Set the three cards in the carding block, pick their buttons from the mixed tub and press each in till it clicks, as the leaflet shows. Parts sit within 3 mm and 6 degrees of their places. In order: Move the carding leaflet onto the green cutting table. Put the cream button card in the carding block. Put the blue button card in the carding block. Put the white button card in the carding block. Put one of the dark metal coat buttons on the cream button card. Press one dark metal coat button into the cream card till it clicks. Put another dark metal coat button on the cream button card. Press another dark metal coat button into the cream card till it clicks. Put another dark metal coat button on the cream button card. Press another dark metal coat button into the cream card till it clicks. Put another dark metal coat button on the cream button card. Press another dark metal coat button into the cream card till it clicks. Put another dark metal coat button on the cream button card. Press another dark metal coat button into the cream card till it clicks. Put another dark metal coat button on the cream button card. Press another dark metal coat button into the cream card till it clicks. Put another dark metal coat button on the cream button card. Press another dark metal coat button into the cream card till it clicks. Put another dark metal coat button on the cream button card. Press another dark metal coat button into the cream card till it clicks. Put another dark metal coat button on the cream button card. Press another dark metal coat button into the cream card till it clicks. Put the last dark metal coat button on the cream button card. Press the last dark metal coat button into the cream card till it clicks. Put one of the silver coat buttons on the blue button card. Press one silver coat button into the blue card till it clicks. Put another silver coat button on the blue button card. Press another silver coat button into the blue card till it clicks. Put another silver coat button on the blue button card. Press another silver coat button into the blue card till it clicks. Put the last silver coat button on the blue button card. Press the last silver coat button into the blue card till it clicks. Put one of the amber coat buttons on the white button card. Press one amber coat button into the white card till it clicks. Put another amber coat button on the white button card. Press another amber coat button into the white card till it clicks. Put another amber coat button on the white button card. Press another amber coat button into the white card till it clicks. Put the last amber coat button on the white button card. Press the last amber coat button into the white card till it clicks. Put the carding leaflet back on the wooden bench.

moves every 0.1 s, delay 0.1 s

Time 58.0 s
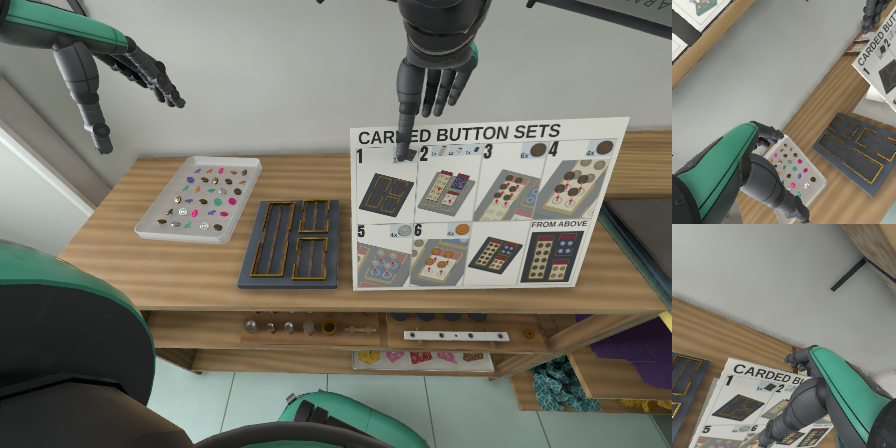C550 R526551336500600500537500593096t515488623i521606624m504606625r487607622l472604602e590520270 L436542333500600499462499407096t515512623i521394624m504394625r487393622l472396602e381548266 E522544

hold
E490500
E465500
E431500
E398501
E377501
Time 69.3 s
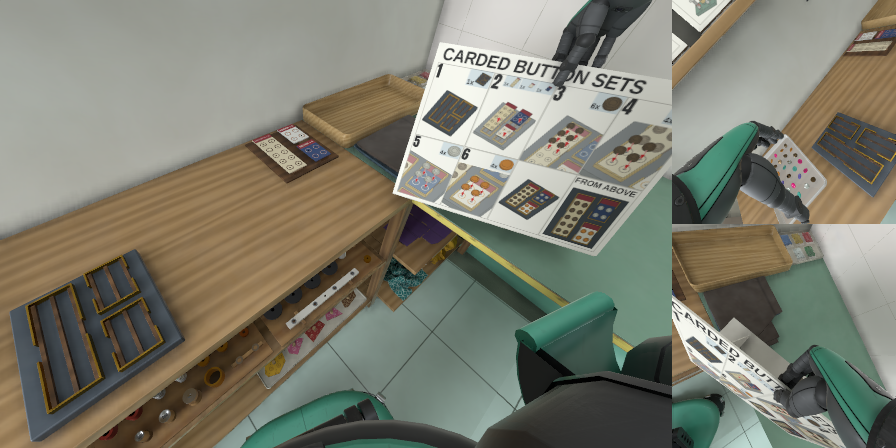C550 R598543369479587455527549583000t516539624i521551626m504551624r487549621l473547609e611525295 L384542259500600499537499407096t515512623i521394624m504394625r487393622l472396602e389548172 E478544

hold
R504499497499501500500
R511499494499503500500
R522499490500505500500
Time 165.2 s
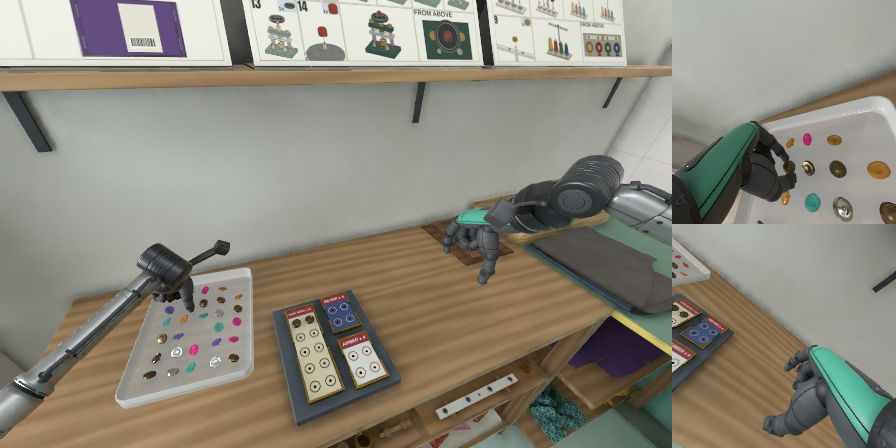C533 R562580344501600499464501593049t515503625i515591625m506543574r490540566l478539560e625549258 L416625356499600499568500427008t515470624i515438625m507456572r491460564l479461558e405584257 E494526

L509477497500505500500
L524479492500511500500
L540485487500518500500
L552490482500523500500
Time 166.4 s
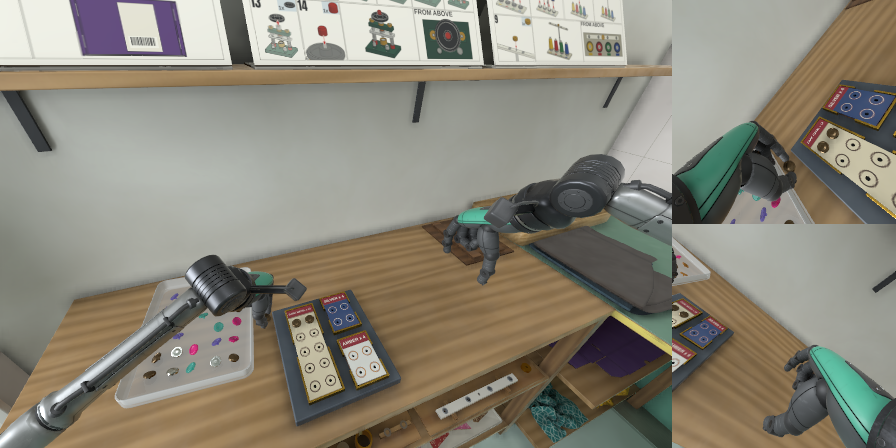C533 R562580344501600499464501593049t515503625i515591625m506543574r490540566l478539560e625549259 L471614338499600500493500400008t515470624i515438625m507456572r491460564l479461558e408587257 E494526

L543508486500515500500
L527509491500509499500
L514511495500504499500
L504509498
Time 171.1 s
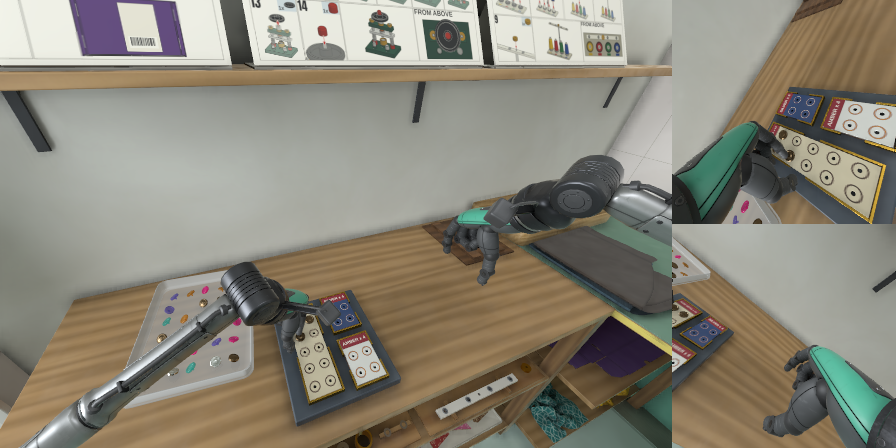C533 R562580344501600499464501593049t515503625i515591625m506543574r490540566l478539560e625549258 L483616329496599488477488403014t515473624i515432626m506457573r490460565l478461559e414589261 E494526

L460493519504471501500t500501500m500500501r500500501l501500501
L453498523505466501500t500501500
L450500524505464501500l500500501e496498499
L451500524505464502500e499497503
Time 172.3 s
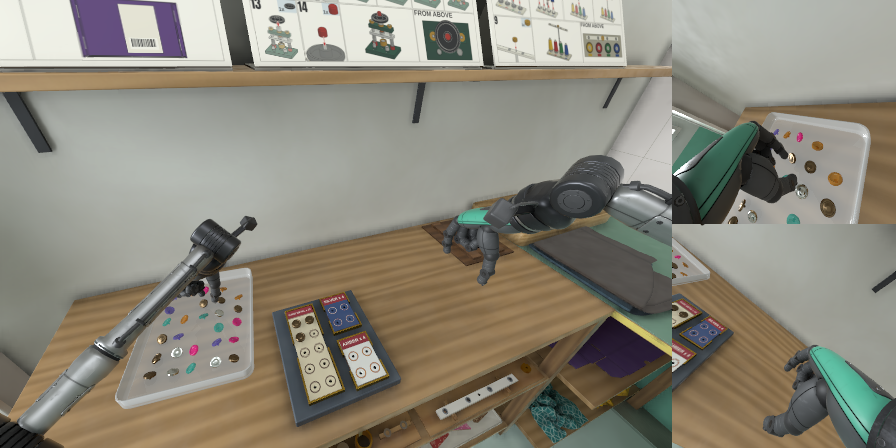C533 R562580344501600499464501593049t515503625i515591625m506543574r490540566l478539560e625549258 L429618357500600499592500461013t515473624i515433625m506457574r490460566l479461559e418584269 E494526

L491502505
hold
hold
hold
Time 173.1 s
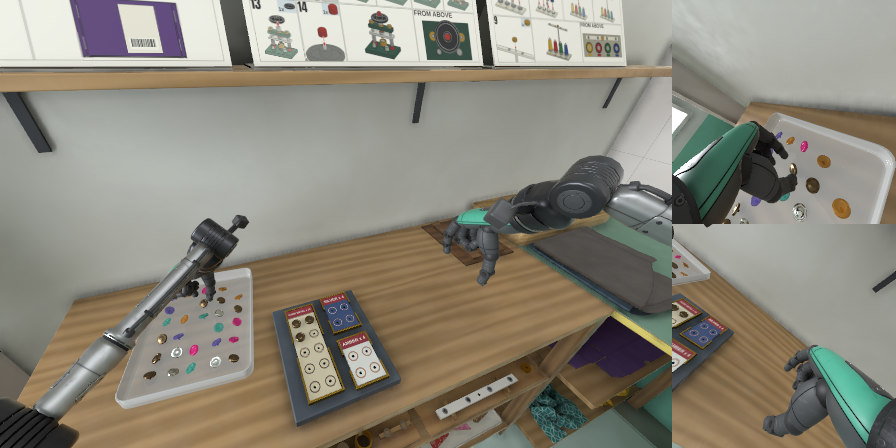C533 R562580344501600499464501593049t515503625i515591625m506543574r490540566l478539560e625549258 L425621359499600499595501470013t515473624i515433625m506457574r490460566l479461559e421583271 E494526

L500511500
L500509500
L500505500
hold
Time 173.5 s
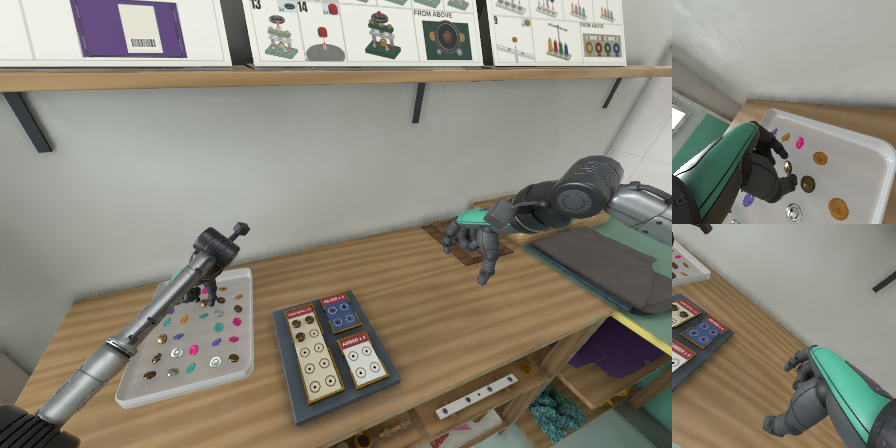C533 R562580344501600499464501593049t515503625i515591625m506543574r490540566l478539560e625549259 L425625359499600500595501470013t515473624i515433625m506457574r490460566l479461559e421584270 E494526

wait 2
Lt500495500i500505500
hold
Li500505500
Lt500499500
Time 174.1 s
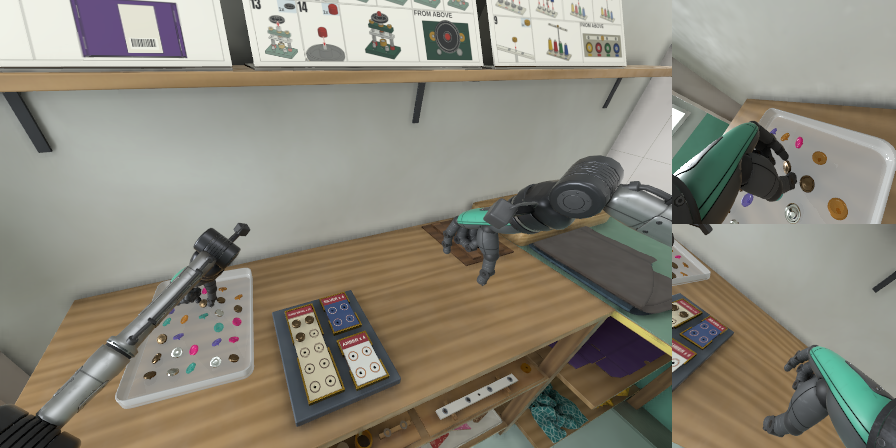C533 R562580344501600499464501593049t515503625i515591625m506543574r490540566l478539560e625549259 L425625359499600500595501470010t515471624i515435626m506457574r490460566l479461559e422584270 E494526

Lm500500499r500500499l500500499
Lt500498499i500502499
Lm500500498
Lr500499499l501500499
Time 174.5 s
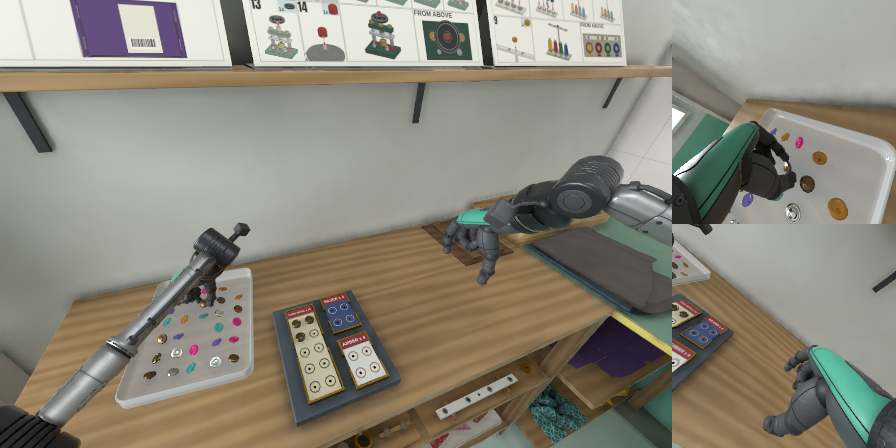C533 R562580344501600499464501593049t515503625i515591625m506543574r490540566l478539560e625549259 L425625359499600500595501470007t515469624i515438626m506457573r490460565l478461559e422584270 E494526

Lt500498500
hold
hold
L500495500
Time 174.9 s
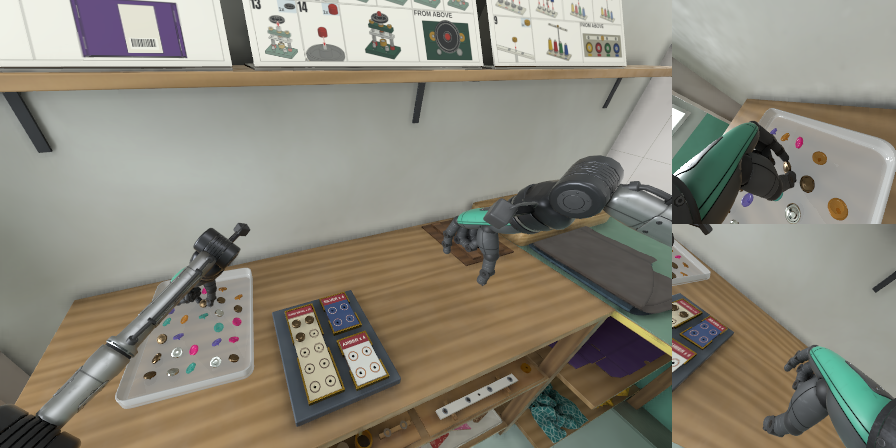C533 R562580344501600499464501593049t515503625i515591625m506543574r490540566l478539560e625549259 L425625359499600500595501470007t515469624i515438625m506457572r490459564l479461558e422584270 E494526

L501489499
L504481498500503500500
L509477496500507500500
L522479493500516500500
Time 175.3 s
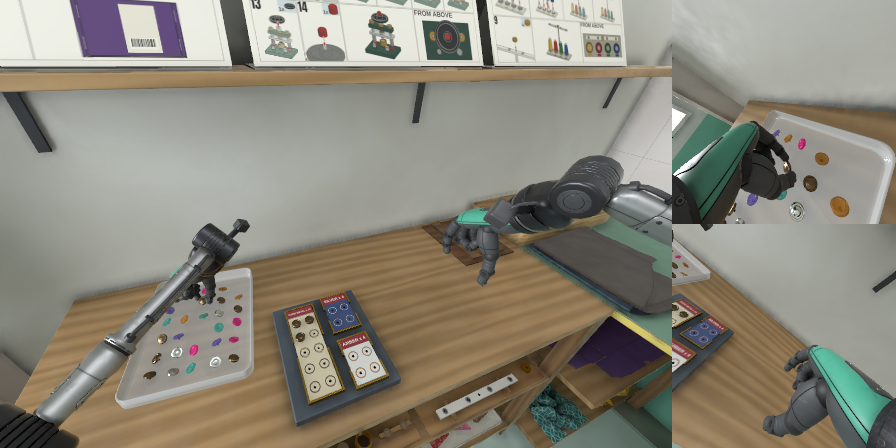C533 R562580344501600499464501593049t515503625i515591625m506543574r490540566l478539560e625549258 L425621359499600500595501469007t515469624i515438625m506457572r490459564l479461558e421584270 E494526

L536486488500525500500e488505489
L546491484500533500500
L551493482499536500500
L553494481499538500500
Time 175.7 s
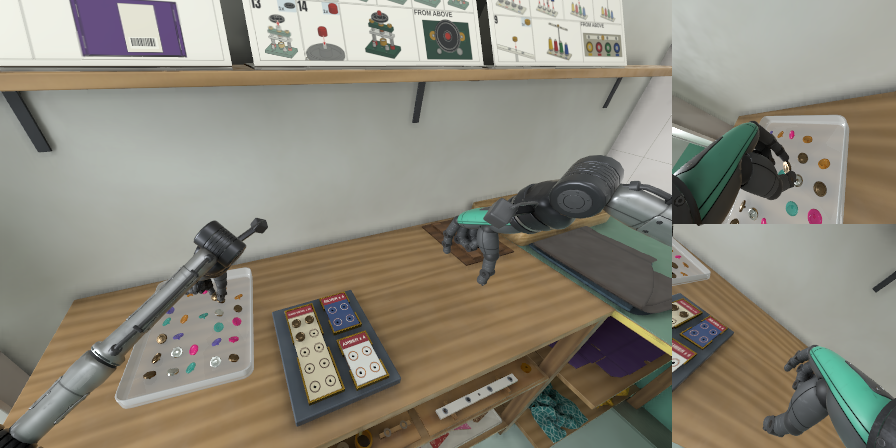C533 R562580344501600499464501593049t515503625i515591625m506543574r490540566l478539560e625549259 L438615354499600500580501441007t515469624i515438625m506457572r490459564l479461558e417585267 E494526

L555495481500538500500
L557498481500538499500e495502494
L559500480499538499500
L560502480499538499500
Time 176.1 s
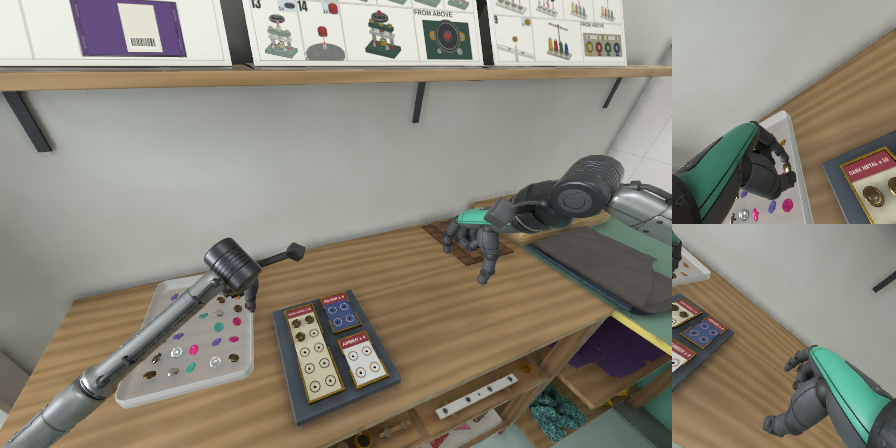C533 R562580344501600499464501593049t515503625i515591625m506543574r490540566l478539560e625549259 L461613347498600500539501408007t515469624i515438625m506457572r490459564l479461558e414587263 E494526

L561504479500537499500
L555506481500533499500
L546508484500527499500
L531510490500517499500
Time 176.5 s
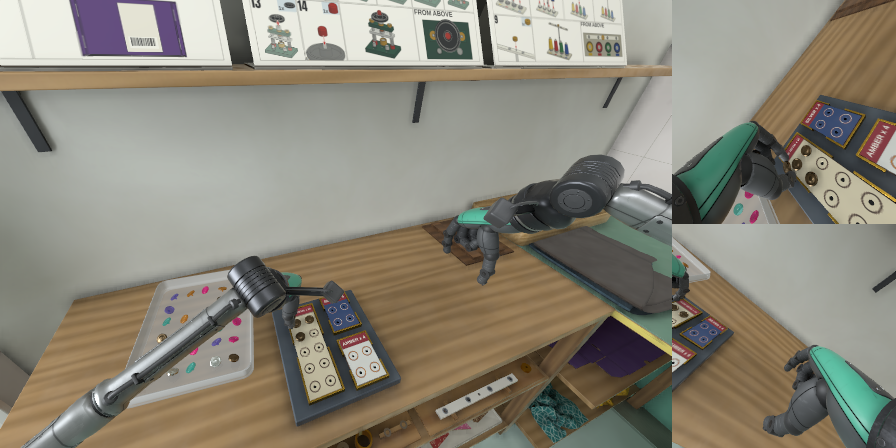C533 R562580344501600499464501593049t515503625i515591625m506543574r490540566l478539560e625549259 L482614339498600500494500400007t515469624i515438625m506457572r490459564l479461558e416589263 E494526

L517512495500508499500
L506510498
L501506500
L500503500
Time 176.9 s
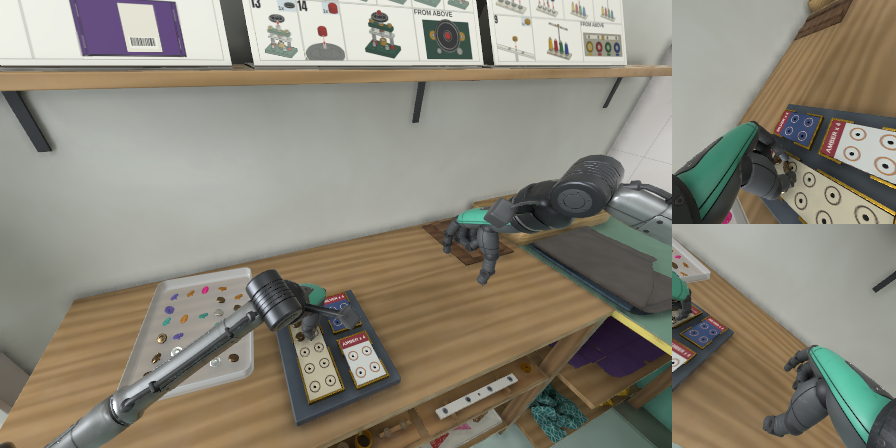C533 R562580344501600499464501593049t515503625i515591625m506543574r490540566l478539560e625549258 L493619335499600500474500404007t515469624i515438625m506457572r490459564l479461558e419590263 E494526

hold
L500500500
hold
hold
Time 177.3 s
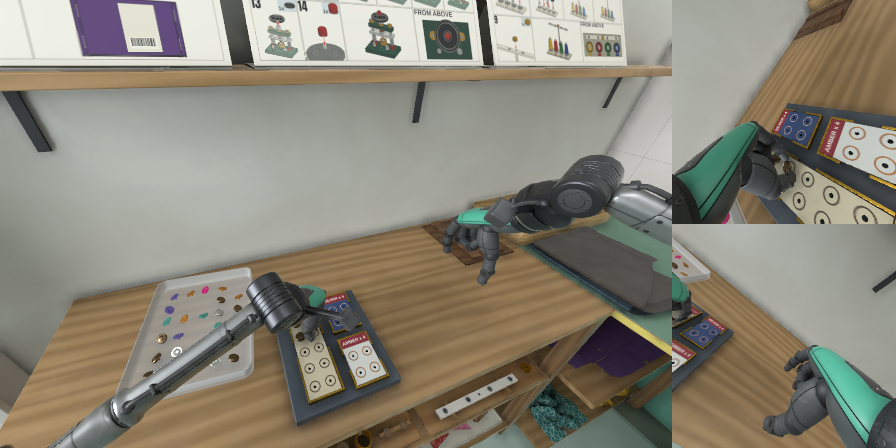C533 R562580344501600499464501593049t515503625i515591625m506543574r490540566l478539560e625549259 L493619335499600500474500404007t515469624i515438625m506457572r490459564l479461558e419590263 E494526

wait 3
Lt500499500i500501500
L499499500t500499500i500500501
Lt500501500i500499500
Lt500502500i500498500
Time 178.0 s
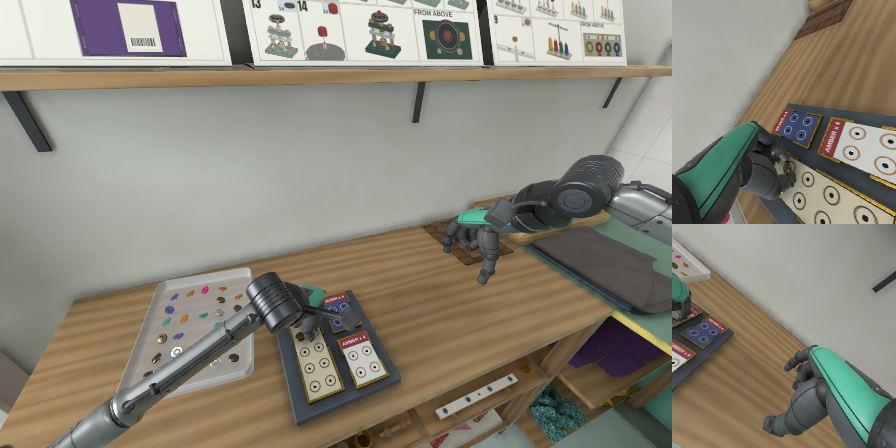C533 R562580344501600499464501593049t515503625i515591625m506543574r490540566l478539560e625549259 L493619335499600500474500404007t515469625i515437626m506457572r490459564l479461558e419590263 E494526

Lt500503500i500497499
Lt500503500i500496500
Lt500503500m500500501r500500501l500500501
Lm500500502
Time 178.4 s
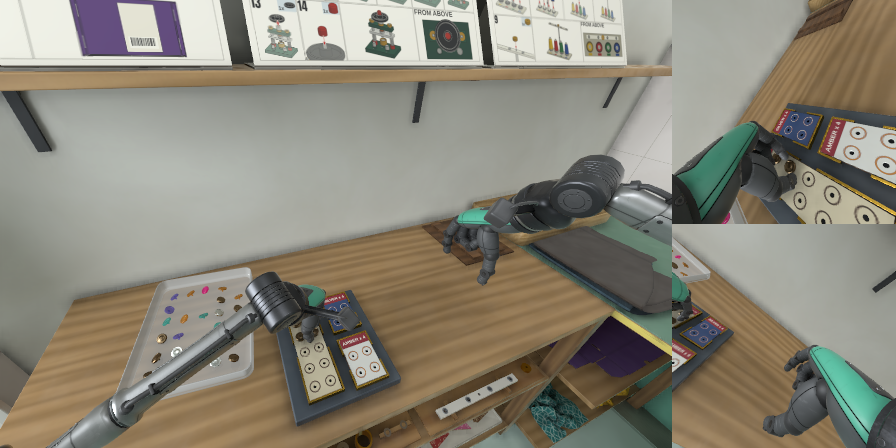C533 R562580344501600499464501593049t515503625i515591625m506543574r490540566l478539560e625549259 L493619335499600500474500404013t515473625i516434625m506457572r490459564l479461558e419590262 E494526

hold
Li499499500r500500501l500500501
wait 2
L500494498498500500500t500503500i500498500
L499490495496500501500
L498490490493500502500
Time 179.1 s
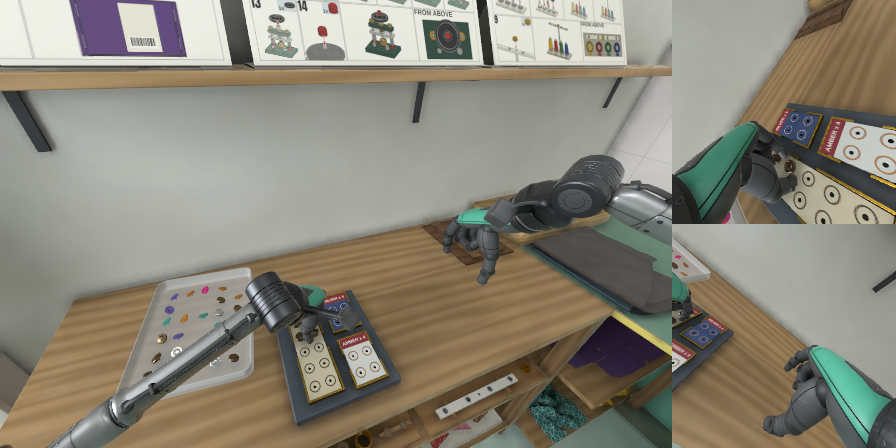C533 R562580344501600499464501593049t515503625i515591625m506543574r490540566l478539560e625549259 L493619335499600499474499404015t515474625i515432625m506457574r490459566l478461560e419590263 E494526

L498496486490500503500i500499500e501494507
L498502489492500502500
L499506496
L499507499
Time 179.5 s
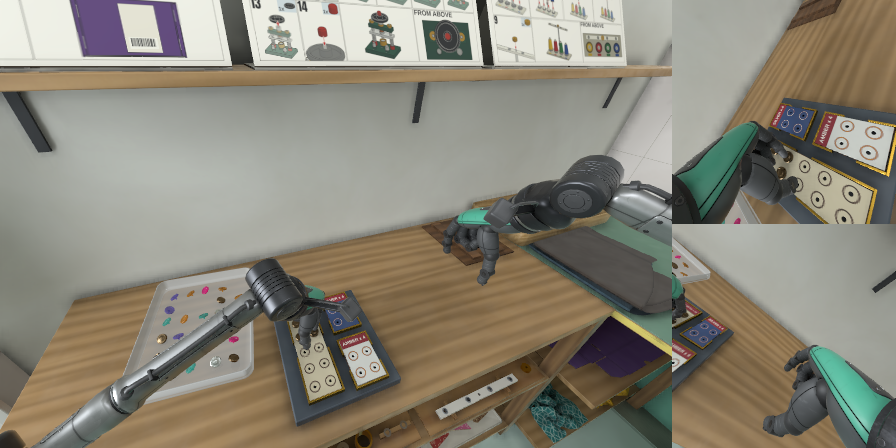C533 R562580344501600499464501593049t515503625i515591625m506543574r490540566l478539560e625549259 L492617331496599489474488404018t514476624i515431625m506457574r490459566l478461560e419588265 E494526

L500507500
hold
L500506499
Li500497501
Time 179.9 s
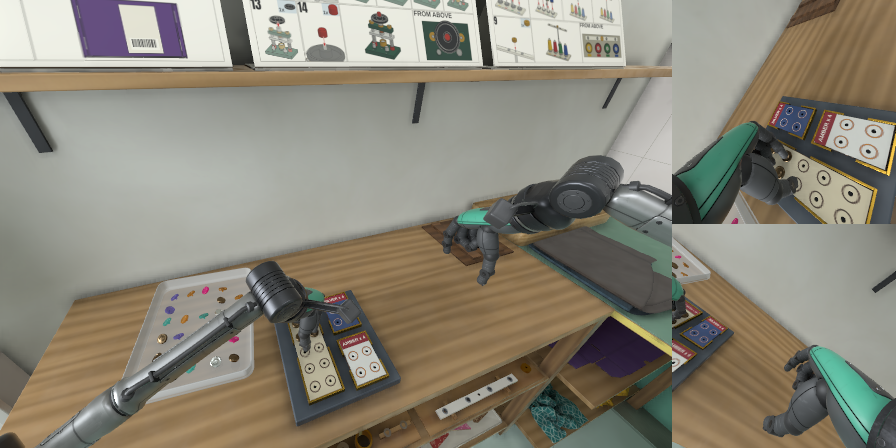C532 R562580344501600500464501593049t515503625i515591625m506543574r490540566l478539560e625549259 L492618331497599489474489404017t514476624i515432625m506457574r490459566l478461560e419589265 E494526

hold
L500505499t501496500i500500501
L500500499t501497499i500499500
L498494501499499501500i500500501m500500499r500500499l500500499
L488489507500496501500t500498500i500501500
L475485514502491500500m500500498r500500498
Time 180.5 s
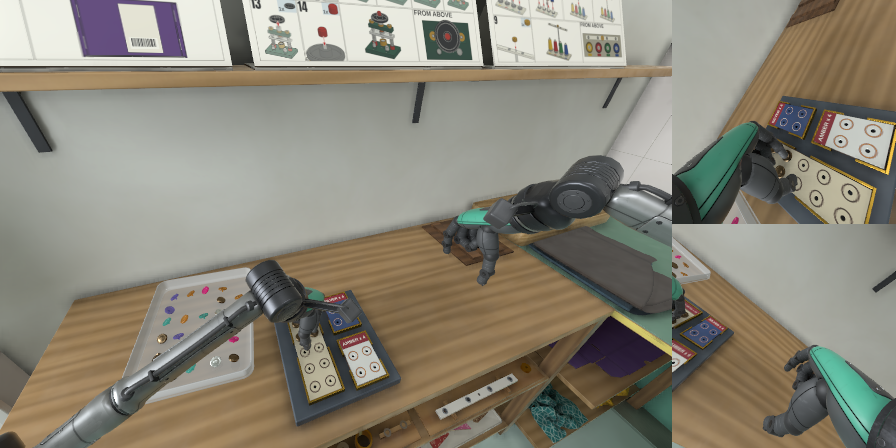C533 R562580344501600499464501593049t515503625i515591625m506543574r490540566l478539560e625549259 L491617331496599488475488404014t515473624i515432625m506457574r490459566l478461559e419588265 E494526

L459490520504486500500r500500499l501500499
L448496525506482500500t500501500i500502500m500500502r500500501l501500501
L443500527506480500500t500501500i500501500
L443501528506480500500l500500501
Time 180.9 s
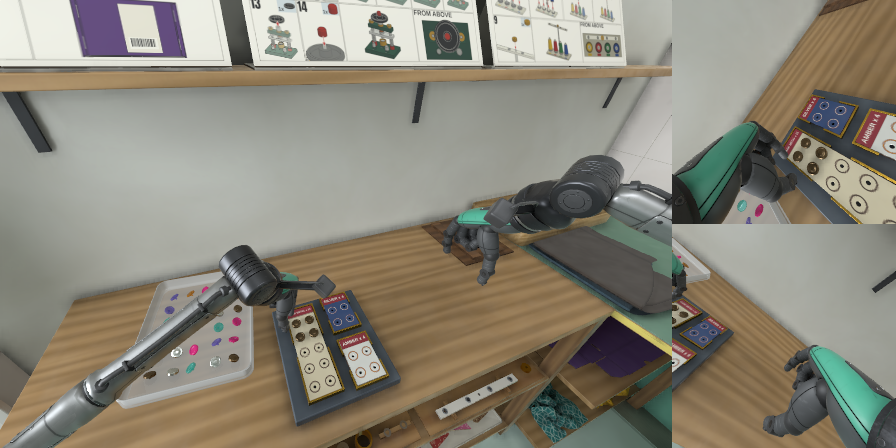C533 R562580344501600499464501593049t515503625i515591625m506543574r490540566l478539560e625549259 L477613339498600493492493401013t515472624i515433625m506457572r490459564l479461558e413586263 E494526

L443503528505479500500
L443507528503478500500e490494498
L444509528501478501500
L446510528501478501500
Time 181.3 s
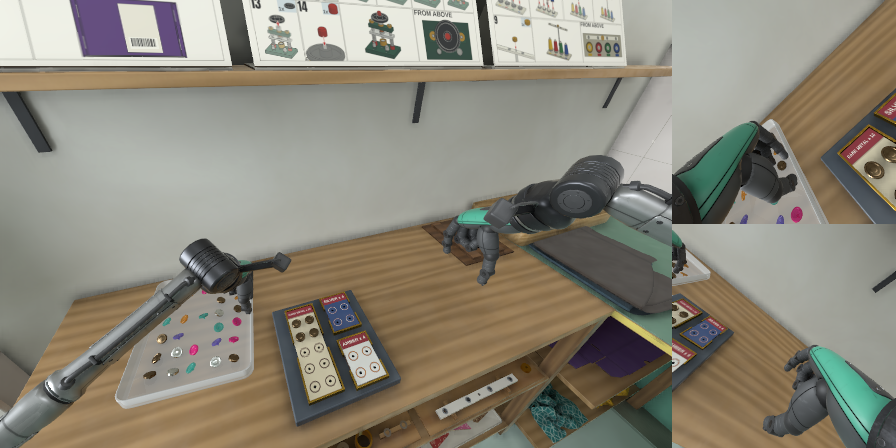C533 R562580344501600499464501593049t515503625i515591625m506543574r490540566l478539560e625549259 L453615350499600499522499402013t515473624i515434625m506457574r490459566l479461559e408585260 E494526

L456509523501482501500
L469506516500487500500
L484503508500493500500
hold
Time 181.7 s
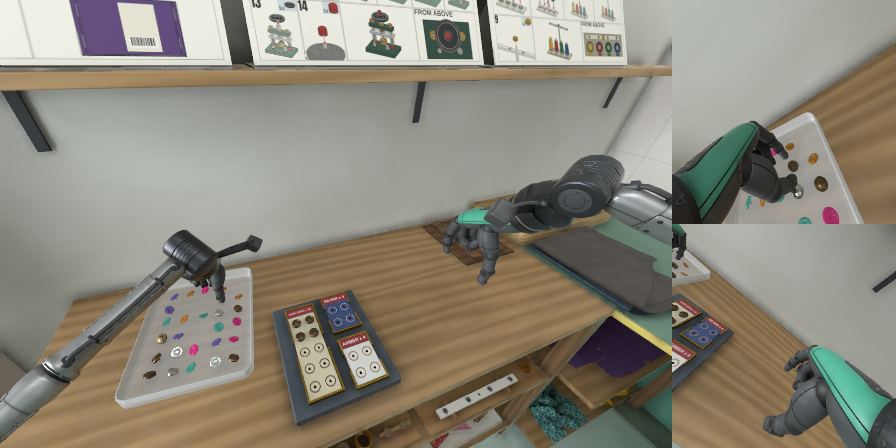C533 R562580344501600499464501593049t515503625i515591625m506543574r490540566l478539560e625549258 L435618360499600499545499411013t515473624i515434625m506457574r490459566l479461559e408583262 E494526

hold
hold
hold
L500505500
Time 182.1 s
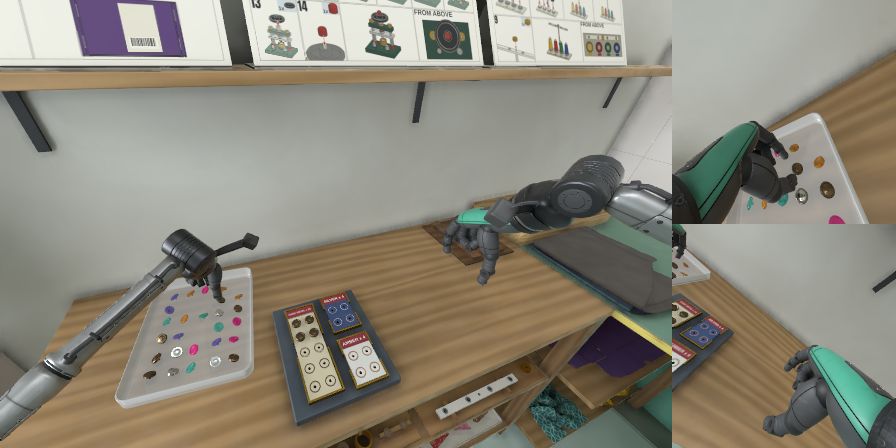C533 R562580344501600499464501593049t515503625i515591625m506543574r490540566l478539560e625549259 L434619361499600499548499412013t515473624i515434625m506457574r490459566l479461559e408583263 E494526

L500509500501501501500
L500512500
L500512500
L500512500
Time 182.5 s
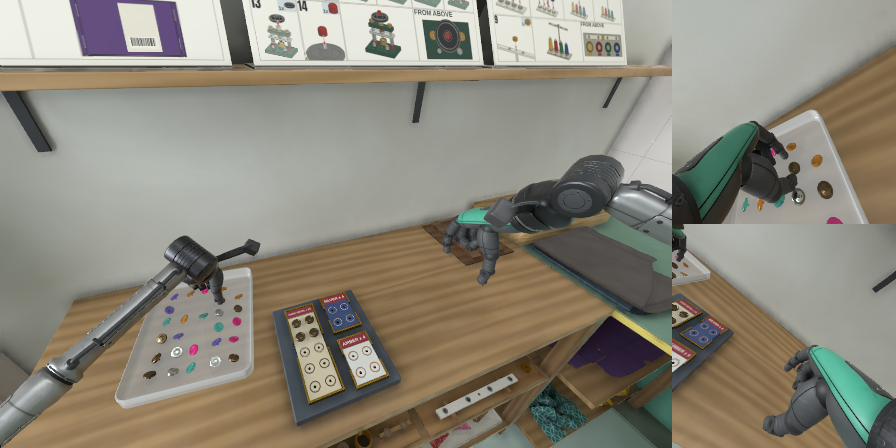C533 R562580344501600499464501593049t515503625i515591625m506543574r490540566l478539560e625549259 L434622361498600500547500412013t515473624i515434625m506457574r490459566l479461559e409584262 E494526

L500509500
L500505500
hold
hold
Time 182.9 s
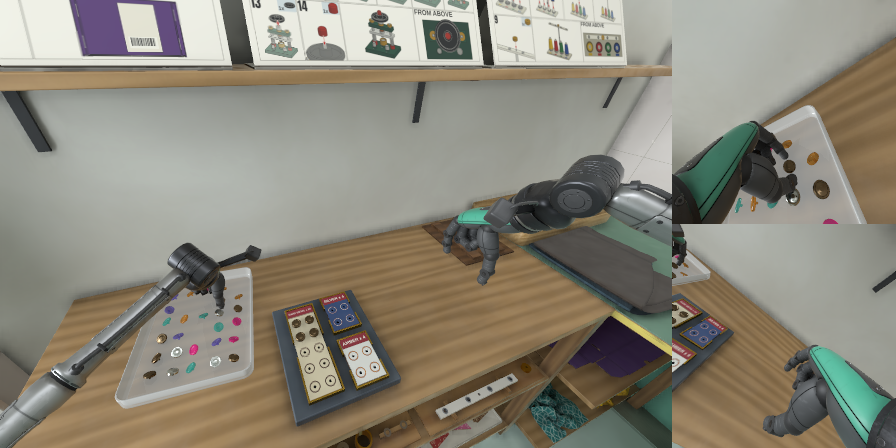C533 R562580344501600499464501593049t515503625i515591625m506543574r490540566l478539560e625549258 L434626361498600500547500412013t515473624i515434625m506457574r490459566l479461559e409585261 E494526

Lt500498500i500502500
Lt500495500i500505500
hold
Lt500496500i500504500
Lt500499500m500500499
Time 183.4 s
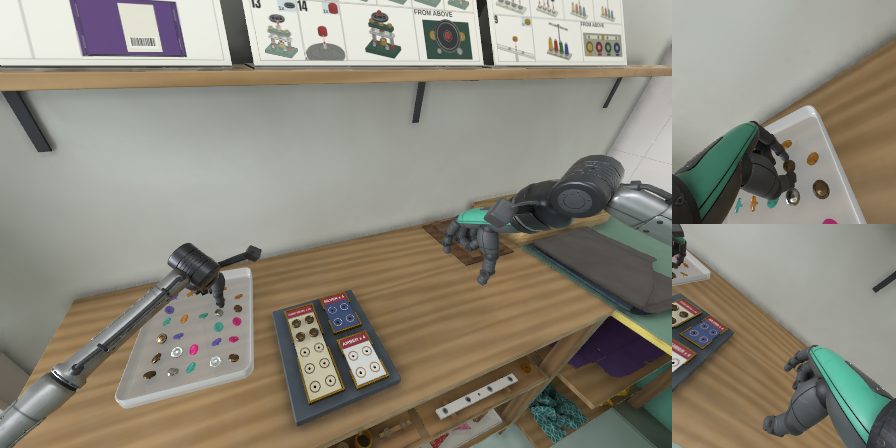C533 R562580344501600499464501593049t515503625i515591625m506543574r490540566l478539560e625549259 L434625361498600500547501412008t515469624i515437626m506457574r490459566l479461559e409585261 E494526

Lt500498499i500503499m500500498r500500499l500500499
hold
hold
Lt500498500m500500499r500500499l501500499
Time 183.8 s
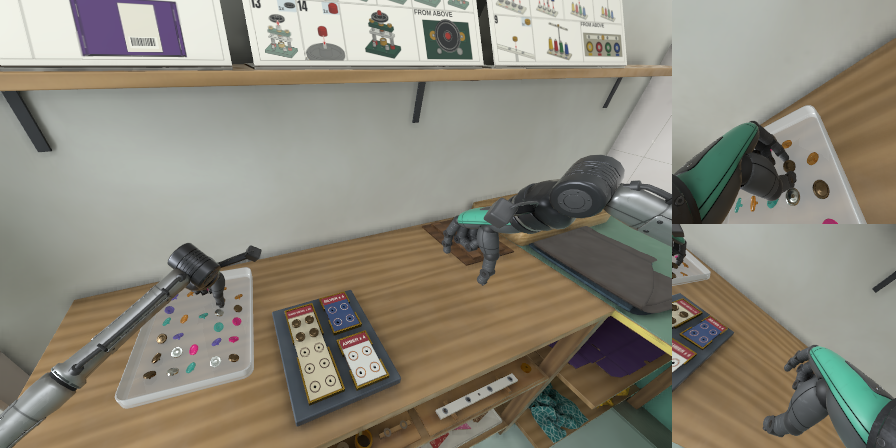C533 R562580344501600499464501593049t515503625i515591625m506543574r490540566l478539560e625549259 L434626361498600500547501412007t515470624i515438625m507457573r490459565l478461559e409585261 E494526

hold
hold
L500495500
L501489499
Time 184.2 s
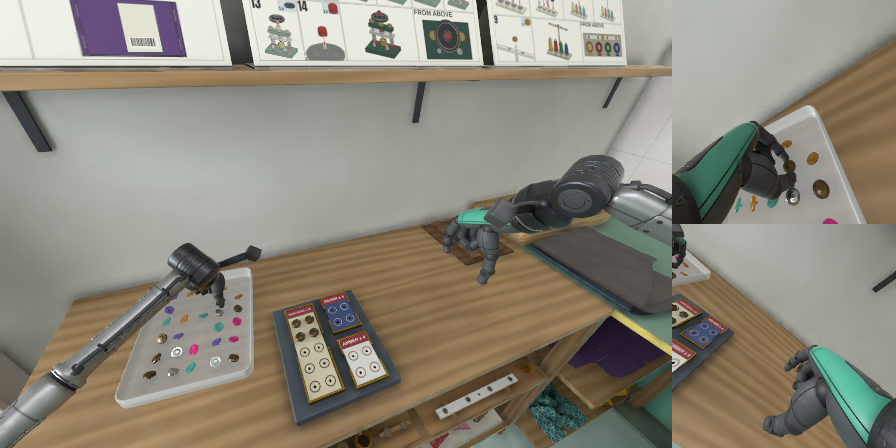C533 R562580344501600499464501593049t515503625i515591625m506543574r490540566l478539560e625549259 L434625361498600500547500412007t515469624i515438625m507456572r490460564l479461558e409585261 E494526

L504480497500501500500
L510476493500504500500
L524478485500511500500e492496497
L538484476500517500500
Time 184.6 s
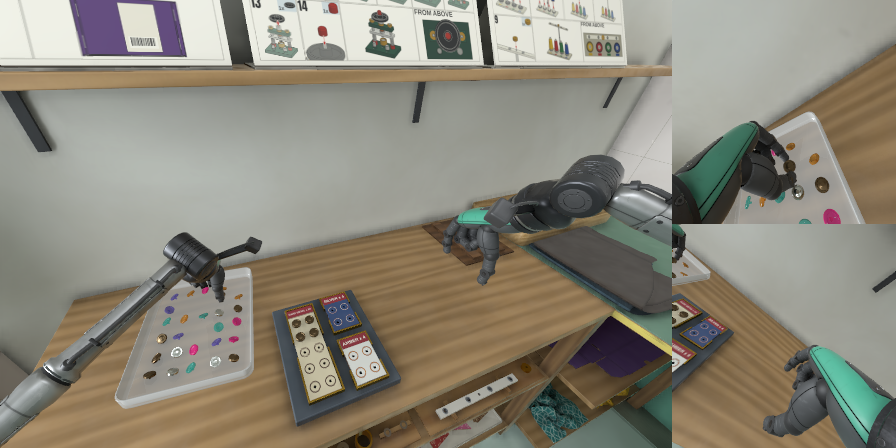C533 R562580344501600499464501593049t515503625i515591625m506543574r490540566l478539560e625549258 L437618359498600500543501410008t515470625i515438625m507457572r490460564l479461558e408584261 E494526

L550489469500521500500
L554491466499522500500
L556495464499523500500
L557498464499523499500
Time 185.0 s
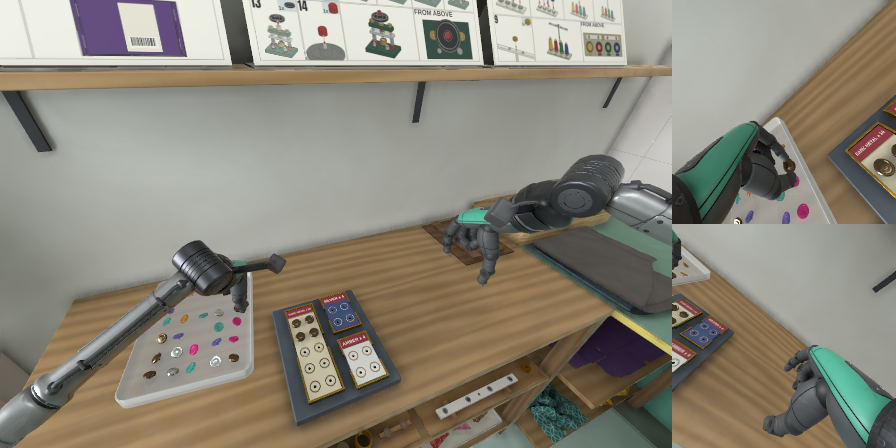C533 R562580344501600499464501593049t515503625i515591625m506543574r490540566l478539560e625549259 L456613346498600500516501401007t515470625i515438625m507457572r490460564l479461558e406585259 E494526

L557502464499522499500e506506498
L555503465500520499500
L550505469500518500500
L543508473499515500500
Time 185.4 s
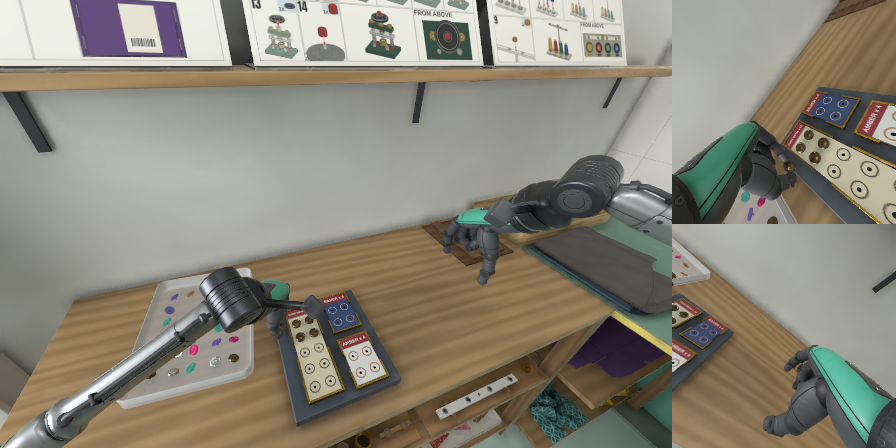C533 R562580344501600499464501593049t515503625i515591625m506543574r490540566l478539560e625549259 L479614332499600501486501401007t515470625i515438625m507457572r490460564l479461558e409588257 E494526

L529510482499509499500
L515512490500504499500
L505510496
L501506499500501500500
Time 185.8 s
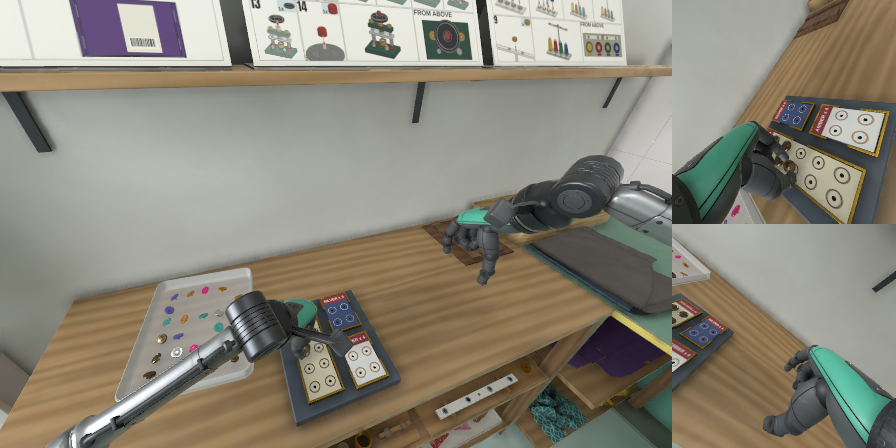C533 R562580344501600499464501593049t515503625i515591625m506543574r490540566l478539560e625549259 L489618325499600501475500403007t515470625i515438625m507457572r490460564l479461558e413591257 E494526

hold
hold
L500500500
hold
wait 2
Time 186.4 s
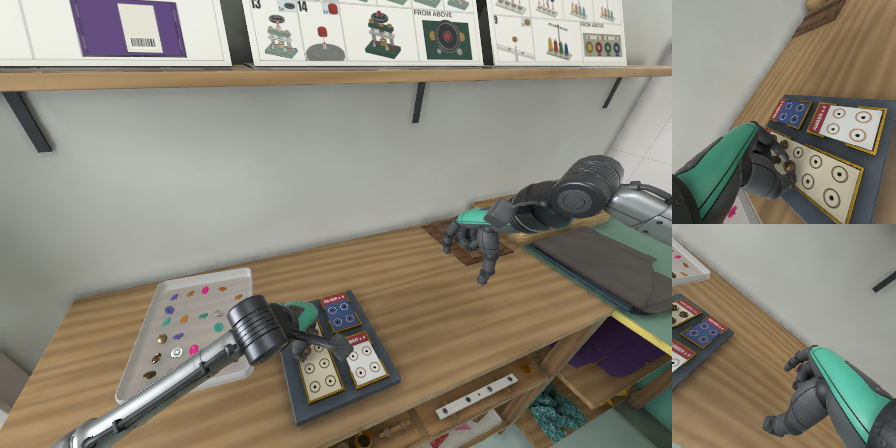C533 R562580344501600499464501593049t515503625i515591625m506543574r490540566l478539560e625549259 L490619325499600501474500403007t515470625i515438625m507457572r490460564l479461558e413591257 E494526

L499500499
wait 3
Lt500499500i500501500
Lt499500500i500501500
L500499500t500501500i500499500
Lt500502500i500498500
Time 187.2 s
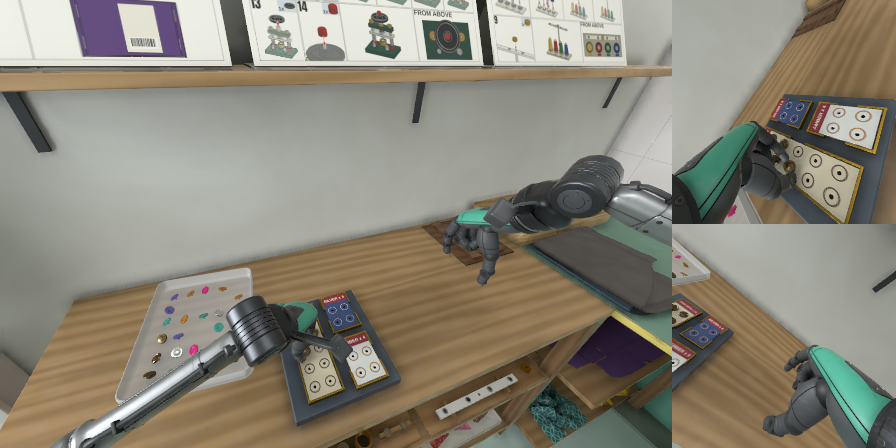C533 R562580344501600499464501593049t515503625i515591625m506543574r490540566l478539560e625549259 L489619325499600501474500403008t515470625i515438625m507457572r490460564l479461558e413591256 E494526

Lt500503500i500497500
Lt500503500i500496500
Lt500503500m500500501r500500501l500500501
hold
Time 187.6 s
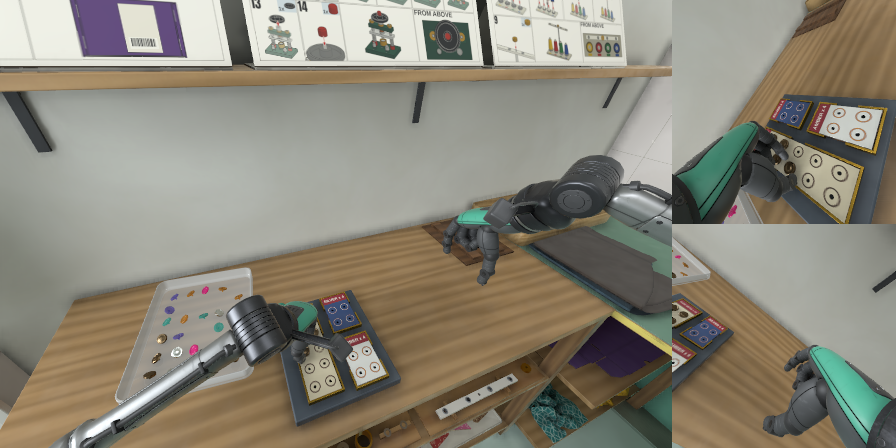C533 R562580344501600499464501593049t515503625i515591625m506543574r490540566l478539560e625549259 L489619325499600501474500403013t515473625i515434625m507457572r490460564l479461558e413591257 E494526

Li499498500m500500502r500500502
Ll500500501
Li500499500
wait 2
L499495498498500500500t501502500i500498500
L498490495496500501500t500502500
L497491489493500502500
